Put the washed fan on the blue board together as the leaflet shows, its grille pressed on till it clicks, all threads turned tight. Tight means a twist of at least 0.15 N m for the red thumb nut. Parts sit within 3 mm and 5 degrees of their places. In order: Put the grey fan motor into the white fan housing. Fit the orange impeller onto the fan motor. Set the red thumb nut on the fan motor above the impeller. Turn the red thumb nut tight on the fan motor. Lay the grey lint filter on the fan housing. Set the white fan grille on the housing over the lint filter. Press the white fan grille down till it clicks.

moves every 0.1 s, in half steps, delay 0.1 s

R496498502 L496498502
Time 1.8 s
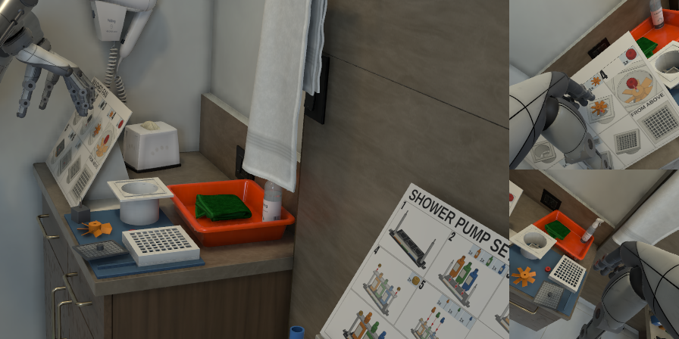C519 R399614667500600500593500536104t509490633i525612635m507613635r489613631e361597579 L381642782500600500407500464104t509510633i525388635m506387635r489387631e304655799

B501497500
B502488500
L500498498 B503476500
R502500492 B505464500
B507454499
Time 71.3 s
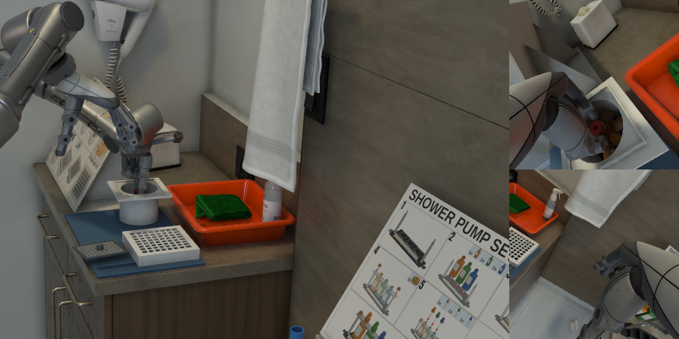C519 R432614608500600500593500536104t509490633i525612635m507613635r489613631e393597520 L436682740501600499541499409016t515472634i516427635m507453579r489456571e360608738

L496498502502488500500t500498500i500502500
L496498502500532500500t500491497i501510497m500500498r500500498
L496498502500572500500t502481494i503520493m500500496r500500497e471474560
L496498502500600500500t502480494i503520493r500500497
L494498500500610500500t502478493i504521493m500500497r500500497
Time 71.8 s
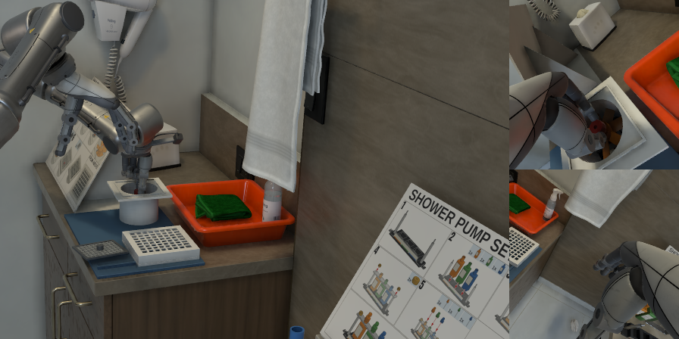C519 R432614609499600500593500536104t509490633i525612635m507613635r489613631e393597520 L436682740500600500522500403009t516467633i517432634m507453577r489456569e360608738

L494498500498612500500t502476492i504523492m500500497r500500497e441474583
L496500502498614500500t502475491i504524491m500500497r500500497
L496500502498614500500t502476491m500500497r500500497e432480572
L496500502498612498500t502478492i503521492m500500497r500499497
L496498502498608498500t501484495i501515495e441482553
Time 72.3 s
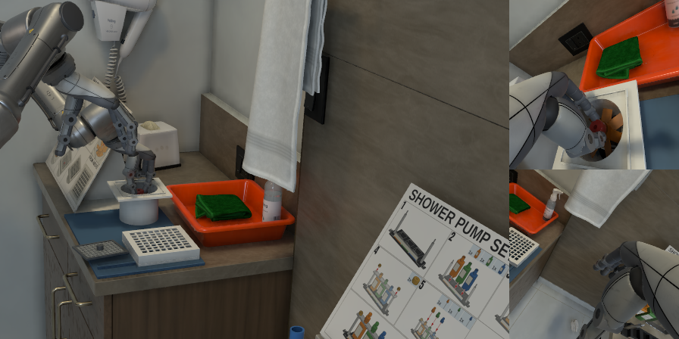C519 R432614608500600501593500536104t509490633i525612635m507613635r489613631e393597520 L436682739499600501428500431007t516466633i518432635m507453573r489456565e344600760

L496498504498588498500t500495499i500505499m500500501r500500501
L498498504498560498500t500501500i499500500r500501502
L498500502498512500500i501500500
L498500502498466500500i501500500
L498500500498428500500t500500499i500499500e535518476
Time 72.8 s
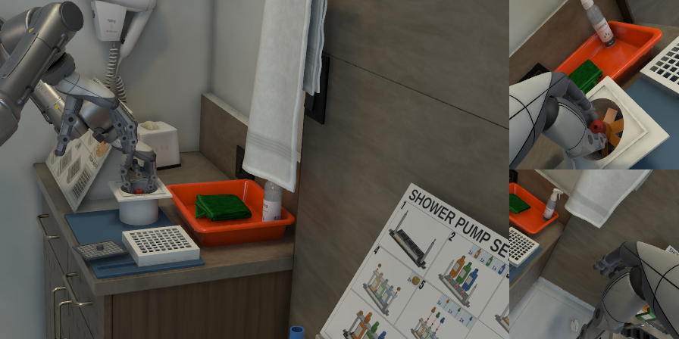C519 R431614609500600500593500536104t509490633i525612635m507613635r489613631e393597520 L435682740500600500404500472011t516468634i518430635m507453573r489456565e334597767

L498500500498402500500t500502500i500498500
L500498500500390500500e570518438
L500498500502386500500
L500496500504386502500
L498496498502388502500i500501500e573530408
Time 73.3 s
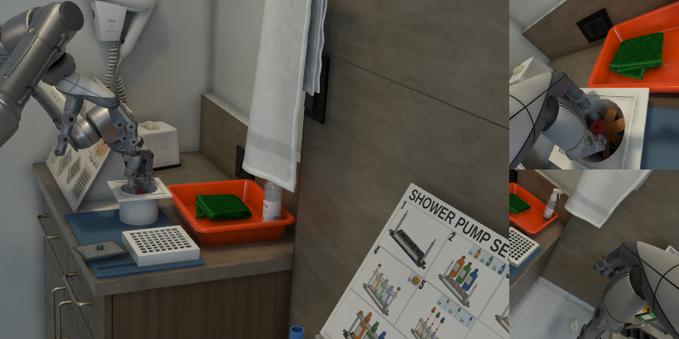C519 R432614609500600500593500536104t509490633i525612635m507613635r489613631e393597520 L436683740501600499464499407014t515470634i518428635m507453573r489457565e347602757

L498496498502388502500
L498496500502394502500m500500501
L494500498502432502500t500501500i499499500m500500503r500500503
Lt500502500i499498500m500500505r500500504
Li499498500r500500504
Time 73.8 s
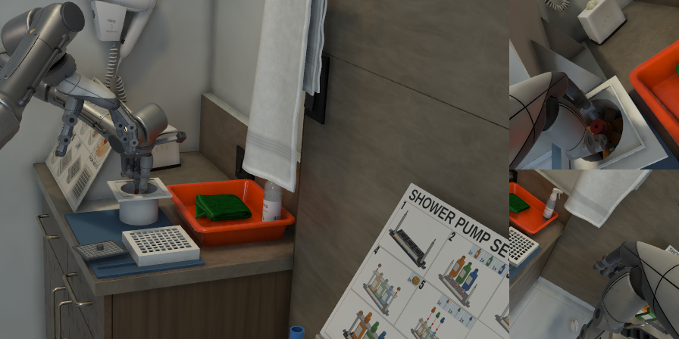C519 R432614608499600500593500536104t509490633i525612635m507613635r489613631e393597520 L436683740500600500543500410015t515471634i518428635m507453576r489457568e361610735

Li499498500
L498498500500496500500t500499501i499501500m499500503r500500502
L498498500500478500500t500496501i499505500r500500502
L498498502500468500500
L498498500500494500500t500496499i500504499e509498480
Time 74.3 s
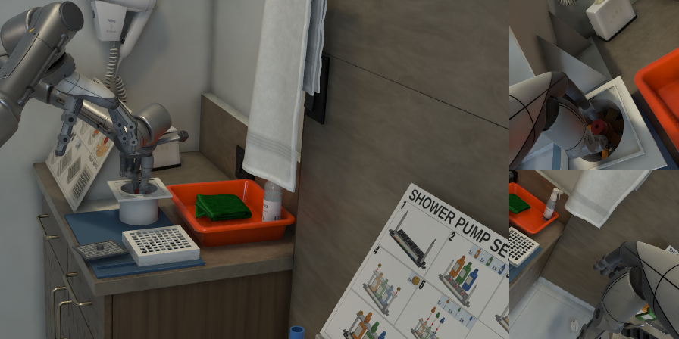C519 R432614608500600500593500536104t509490633i525612635m507613635r489613631e393597520 L436682740500600500552500415013t515470635i516429636m506453580r489457571e362611733

L496498502500532500500t501488497i502512497m500500498r500500498
L496496504500572498500t500499500i500502500m501500500r501500500
L496496504500598498500t500497499i500504499
L494498502500610500500t501490497i501510497m500500498r500500498e447470585
L496500500498612500500t501486496i502513496m500500496
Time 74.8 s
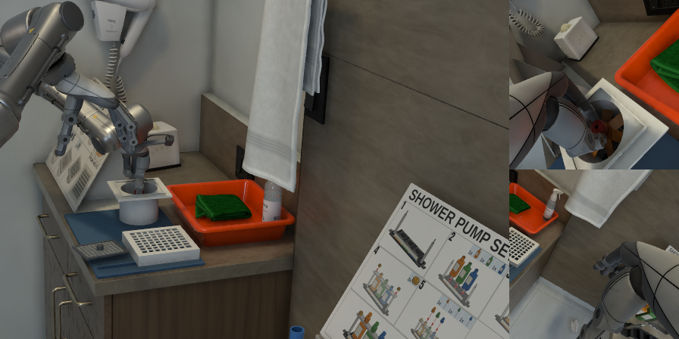C519 R431614609500600500593500536104t509490633i525612635m507613635r489613631e393597520 L436682740500600501492501400010t515468634i516432635m507453580r490457571e354604748

L498498500498612500500t501488497i502510497r499500497e436474576
L496498500498612500500t501488497m500500497r500500497
L496498502498612500500t501488497m500500497r500500497
L496498502498610498500t501492498i501508498e439486553
L496496502496590498500t500498499i500503499m500500501r500500501
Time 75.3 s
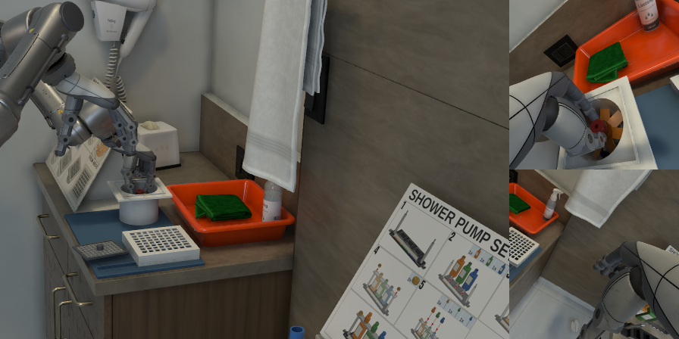C519 R432614609500600501593500536104t509490633i525612635m507613635r489613631e393596520 L436683740499600501411500455009t516467634i517431635m507453574r489457566e337599765

L496496502496560498500t500501500i500501500r500500502
L498498502498512498500t500501500i500500499
L498498502498466498500t500501500i500499500e513510491
L498498500498426500500t500501500
L500498500500402500500t499503500i500497500e559518453
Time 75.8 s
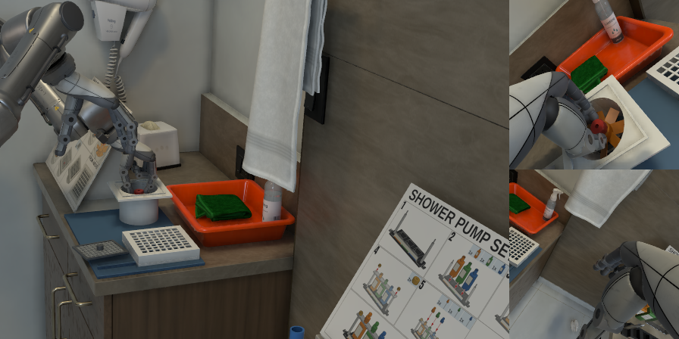C519 R431614609500600500593500536104t509490633i525612635m507613635r489613631e393597520 L435682740500600499412500453012t515469634i517429635m507453576r489457568e337599766

L500498500502390500500
L500496498502388500500
L498498498502386502500e577528414
L498498500502386502500t500501500m500500502r500500502
L498498498502388502500r500500503
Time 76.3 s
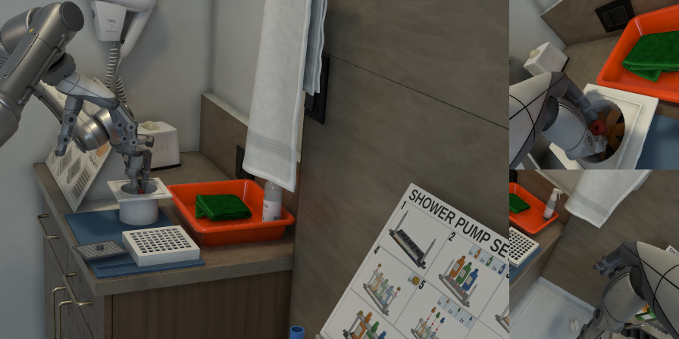C519 R432614609500600500593500536104t509490633i525612635m507613635r489613631e393597520 L436682740501600499484499401016t515472634i517427635m507453576r489457568e350604752

L496498498502392502500t500498500m499500504r500500503e566536392
L494498498502412502500t501495500i500503500r500500502
L496496498502442502500
L496498500500488500500m500500501
L496498502500532500500t500501500
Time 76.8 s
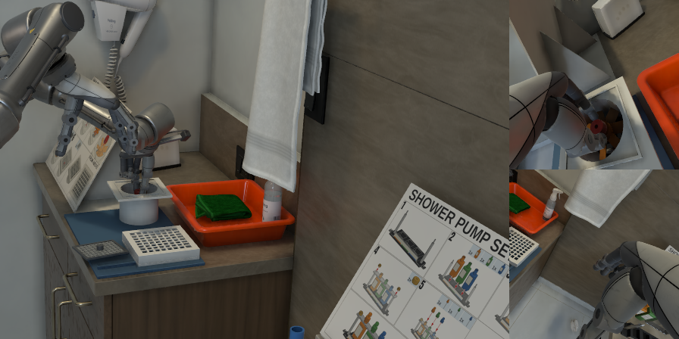C519 R432614608500600500593500536104t509490633i525612635m507613635r489613631e393597520 L436682740500600500556500417011t515468634i517428635m506453580r489457571e363611731

L494498504500572500500t501491498i501509498m500500499r500500499
L496498502500600500500t502481494i503519494m500500496r500500497e455468582
L496500500500610500500t503472490i504525490
L496500500498612500500t502474490m500500497r500500497
L496498502498612500500t503474490m500500497r500500497e433472578
